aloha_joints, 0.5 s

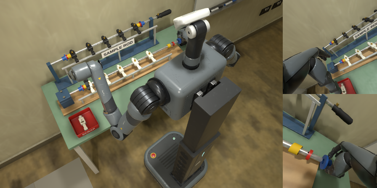R joints -3 40 -6 89 21 -49 31, 531 -483 88, 0 0 -100, 94 -34 0, 9, tips 15 29 123, 25 64 124, 6 45 63, -14 42 56. L joints 8 20 13 137 24 -109 8, 468 336 372, 0 0 -100, -100 0 0, 96, tips 17 13 122, 29 -106 123, 6 -107 125, -18 -107 121. Torso joints 834. Base. Camera -323 515 1390, 44 -30 -85, -63 -78 -4
[0.144, 0.357, 0.226, 2.387, 0.419, -1.896, 0.145, 1.00, 0.017, 0.013, 0.122, 0.029, -0.106, 0.123, 0.006, -0.107, 0.125, -0.018, -0.107, 0.121, -0.049, 0.690, -0.108, 1.550, 0.367, -0.859, 0.537, 0.10, 0.015, 0.029, 0.123, 0.025, 0.064, 0.124, 0.006, 0.045, 0.063, -0.014, 0.042, 0.056, 0.834, 0.000, 0.000, 0.000]

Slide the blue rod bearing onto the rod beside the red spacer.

[0.144, 0.357, 0.226, 2.387, 0.419, -1.896, 0.145, 1.00, 0.017, 0.013, 0.122, 0.029, -0.106, 0.123, 0.006, -0.107, 0.125, -0.018, -0.107, 0.121, -0.041, 0.641, -0.111, 1.558, 0.245, -0.905, 0.632, 0.00, 0.020, 0.051, 0.116, 0.023, 0.043, 0.116, 0.006, 0.045, 0.064, -0.013, 0.042, 0.056, 0.834, 0.000, 0.000, 0.000]
